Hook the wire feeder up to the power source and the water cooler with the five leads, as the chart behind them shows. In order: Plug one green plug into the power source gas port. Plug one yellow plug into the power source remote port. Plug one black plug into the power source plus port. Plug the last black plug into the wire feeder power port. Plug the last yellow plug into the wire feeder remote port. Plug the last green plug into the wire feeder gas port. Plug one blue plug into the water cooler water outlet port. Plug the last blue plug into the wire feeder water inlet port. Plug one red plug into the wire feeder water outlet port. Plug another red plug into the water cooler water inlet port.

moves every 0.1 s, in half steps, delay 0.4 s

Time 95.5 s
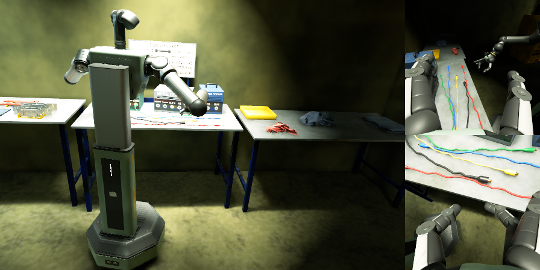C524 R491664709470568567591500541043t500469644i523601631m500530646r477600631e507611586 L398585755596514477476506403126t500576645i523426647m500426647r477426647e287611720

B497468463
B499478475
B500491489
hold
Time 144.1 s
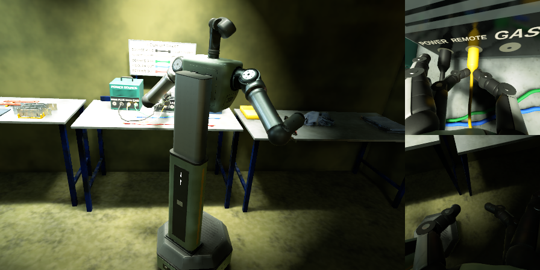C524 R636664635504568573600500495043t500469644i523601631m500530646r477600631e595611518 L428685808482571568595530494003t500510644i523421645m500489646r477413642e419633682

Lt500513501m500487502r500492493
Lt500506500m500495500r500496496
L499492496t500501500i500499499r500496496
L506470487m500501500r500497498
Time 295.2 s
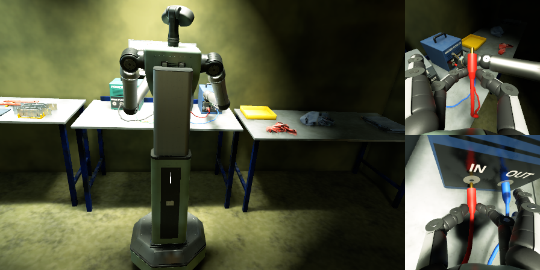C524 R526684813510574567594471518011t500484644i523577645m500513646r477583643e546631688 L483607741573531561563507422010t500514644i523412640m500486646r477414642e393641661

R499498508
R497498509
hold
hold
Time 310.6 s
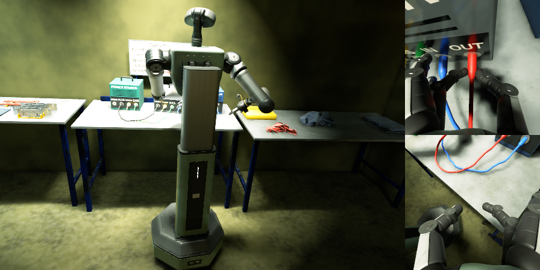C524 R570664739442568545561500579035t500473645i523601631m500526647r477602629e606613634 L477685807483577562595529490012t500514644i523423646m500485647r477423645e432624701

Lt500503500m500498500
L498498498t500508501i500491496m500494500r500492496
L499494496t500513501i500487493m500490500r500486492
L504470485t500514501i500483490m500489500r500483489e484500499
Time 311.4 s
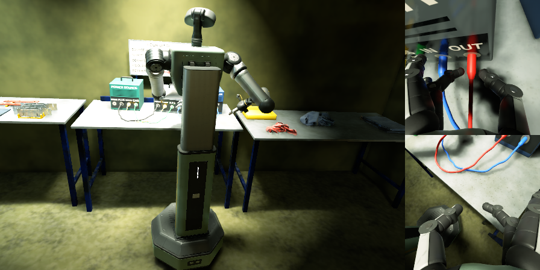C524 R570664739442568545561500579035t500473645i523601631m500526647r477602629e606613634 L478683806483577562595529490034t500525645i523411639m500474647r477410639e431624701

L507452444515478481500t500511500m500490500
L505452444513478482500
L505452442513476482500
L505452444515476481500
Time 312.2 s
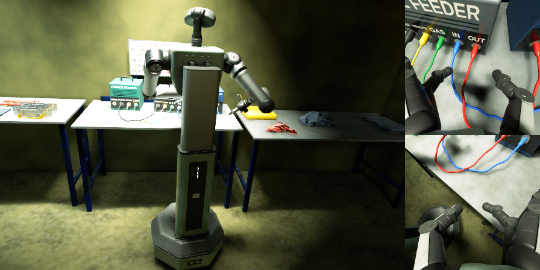C524 R570664739442568545561500579035t500473645i523601631m500526647r477602629e606613634 L481660785482568571598505520073t500546645i523398629m500455647r477398629e414622700

hold
hold
L497498496
hold
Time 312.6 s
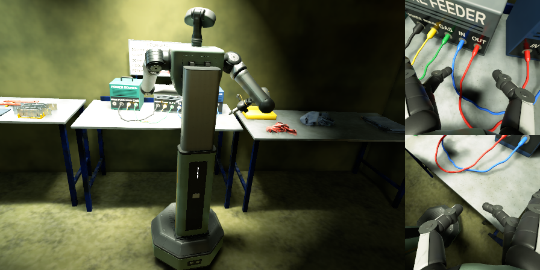C524 R570664739442568545561500579035t500473645i523601631m500526647r477602629e606613634 L482657781481566572597500526074t500547645i523398629m500455647r477398629e412618703

hold
hold
hold
hold
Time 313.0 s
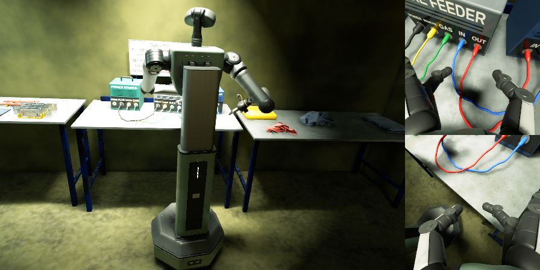C524 R570664739442568545561500579035t500473645i523601631m500526647r477602629e606613634 L482657781481567572597500526074t500547645i523398629m500455647r477398629e412618703

hold
hold
hold
hold
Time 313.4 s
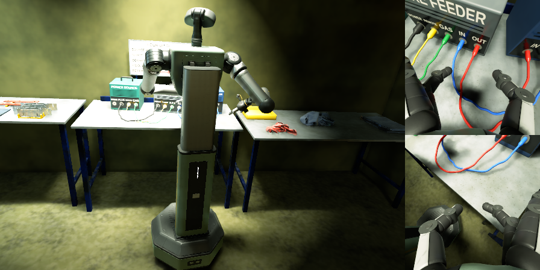C524 R570664739442568545561500579035t500473645i523601631m500526647r477602629e606613634 L482657781481567572597500526074t500547645i523398629m500455647r477398629e412618703

done
